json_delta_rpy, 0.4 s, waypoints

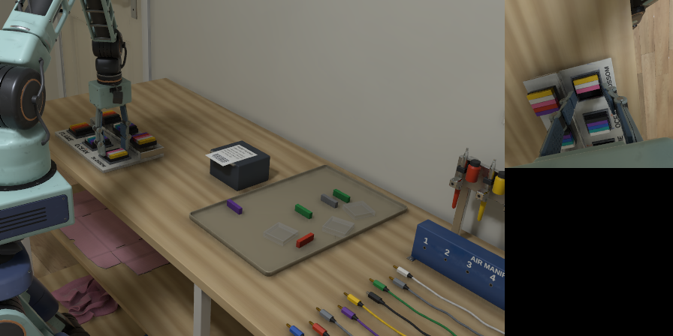R 394 399 808, 1 0 -100, -100 -9 -1, 57. Base. Camera -224 -1047 1533, 54 71 -45, 81 -58 6

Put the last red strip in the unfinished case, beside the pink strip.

{"arm": {"position": {"x": 1.3, "y": -5.1, "z": 31.3}, "grip": 0.43}}
